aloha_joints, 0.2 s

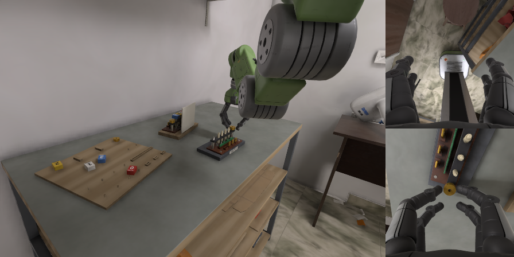R joints 83 16 22 72 128 135 57, 135 -688 74, -1 -6 -100, 98 -19 0, 24, tips 19 -20 146, 18 20 146, -18 20 147, -18 -20 147. L joints -18 -22 86 55 107 163 -146, 452 79 190, 0 0 -100, 0 -100 0, 126, tips 18 74 147, 18 -74 147, -18 -74 147, -18 74 147. Torso joints 804. Base. Camera 190 102 357, 13 -92 -37, -99 -16 6
[-0.306, -0.389, 1.493, 0.953, 1.860, 2.847, -2.547, 1.00, 0.018, 0.074, 0.147, 0.018, -0.074, 0.147, -0.018, -0.074, 0.147, -0.018, 0.074, 0.147, 1.450, 0.281, 0.378, 1.253, 2.243, 2.356, 1.000, 0.19, 0.019, -0.020, 0.146, 0.018, 0.020, 0.146, -0.018, 0.020, 0.147, -0.018, -0.020, 0.147, 0.804, 0.000, 0.000, 0.000]

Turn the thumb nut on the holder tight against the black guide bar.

[-0.306, -0.390, 1.493, 0.953, 1.860, 2.847, -2.547, 1.00, 0.018, 0.074, 0.147, 0.018, -0.074, 0.147, -0.018, -0.074, 0.147, -0.018, 0.074, 0.147, 1.445, 0.254, 0.435, 1.214, 2.287, 2.336, 0.504, 0.19, 0.019, -0.020, 0.146, 0.018, 0.020, 0.146, -0.018, 0.020, 0.147, -0.018, -0.020, 0.147, 0.804, 0.000, 0.000, 0.000]
